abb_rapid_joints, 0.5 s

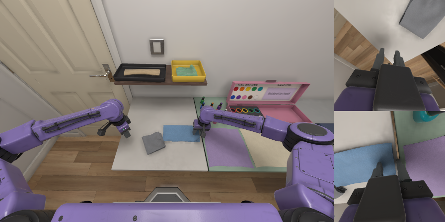R joints 84 48 71 97 -74 -77 76, 497 -207 13, 0 5 -100, -5 -100 -5, 41. L joints 88 63 82 119 -65 -99 38, 435 229 122, 1 0 -100, -76 -65 0, 30. Torso joints 751. Base. Head 0 50. Camera 127 0 683, 64 0 -77, 0 -100 0
T_ROB_R: MoveAbsJ [83.7,47.6,71.3,97.3,-74.2,-77.1,75.6], vmax, fine, tool0;
T_ROB_R: g_MoveTo 40.9;
T_ROB_L: MoveAbsJ [88.3,62.8,82.3,119.3,-65.2,-98.8,37.6], vmax, fine, tool0;
T_ROB_L: g_MoveTo 29.5;
Set_torso [751.3];
Set_base [0.0,0.0,0.0];
Set_head [-0.1,49.9];

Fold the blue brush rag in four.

T_ROB_R: MoveAbsJ [83.6,47.3,71.4,97.2,-74.0,-76.6,75.5], vmax, fine, tool0;
T_ROB_R: g_MoveTo 28.7;
Set_base [0.2,0.0,0.0];
